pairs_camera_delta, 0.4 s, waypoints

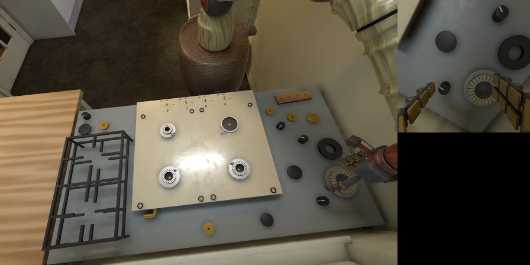R 479 149 612, 2 42 91, 75 -61 26, 109. Base. Camera 747, -4 -42 -91

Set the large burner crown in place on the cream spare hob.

position x=+76 y=+2 z=+0 rotation rx=-0.3 ry=+2.7 rz=+5.2 | base forward=+0 left=+0 turn_left=+0.0
